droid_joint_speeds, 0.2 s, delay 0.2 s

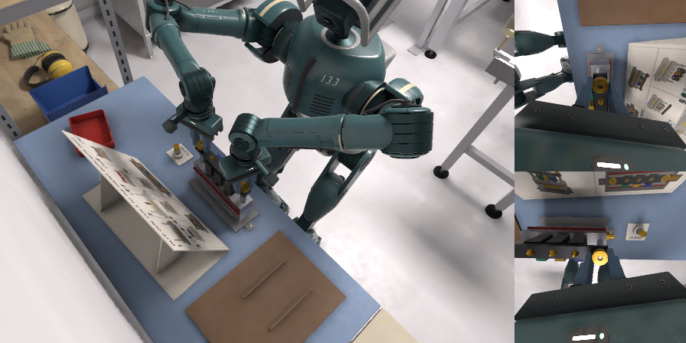R joints 104 31 -90 105 -77 94 -120, 420 -87 180, 1 1 -100, 25 -97 0, 25. L joints 136 20 -128 104 -50 67 136, 419 85 182, 0 1 -100, 97 -25 -1, 27. Torso joints 369. Base. Camera 759 438 984, -41 -38 -83, -74 67 6

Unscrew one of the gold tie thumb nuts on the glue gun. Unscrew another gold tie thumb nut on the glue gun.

[0.09, -0.01, -0.11, -0.01, 0.06, -0.07, 0.96, 0.63, -0.14, 0.09, 0.18, 0.00, -0.17, 0.12, -0.85, 0.62, 0.001, 0.000, 0.000, 0.00]
